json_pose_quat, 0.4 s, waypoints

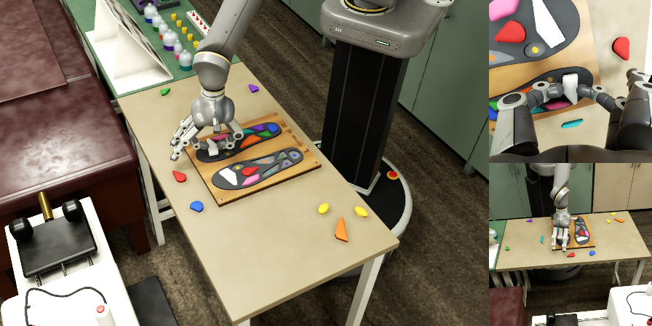R 521 -217 38, 8 -1 -100, 61 -79 6, 20, tips 0 -23 158, 30 106 171, 0 20 160, -30 106 171. Base. Camera 1303 374 986, -59 -37 -72, -52 85 -1
{"arm": {"position": [0.521, -0.217, 0.038], "rotation": [0.018, 0.945, 0.324, 0.034], "gripper": 0.020, "thumb": [0.000, -0.023, 0.158], "index": [0.030, 0.106, 0.171], "middle": [0.000, 0.020, 0.160], "ring": [-0.030, 0.106, 0.171]}, "base": [0.000, 0.000, 0.000]}

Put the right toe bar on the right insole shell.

{"arm": {"position": [0.522, -0.216, 0.035], "rotation": [0.019, 0.946, 0.323, 0.034], "gripper": 0.006, "thumb": [0.000, -0.022, 0.157], "middle": [0.000, 0.017, 0.158]}}
